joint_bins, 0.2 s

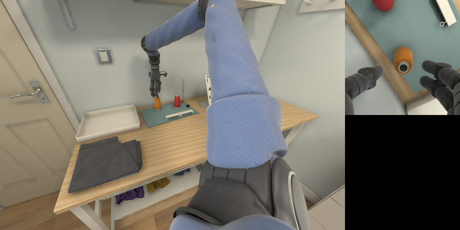R joints -36 136 9 79 -60 41 -6, 769 -715 932, 0 0 -100, -44 90 0, 65, tips 0 -45 177, 15 43 178, -15 43 178. Torso joints 490. Base. Head -52 33. Camera 110 -77 1325, 52 -65 -55, -78 -62 0

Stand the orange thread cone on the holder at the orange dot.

124 125 130 130 132 123 131 93 128 128 128 128 128 128 128 128 128 128 128 128 128 128 128
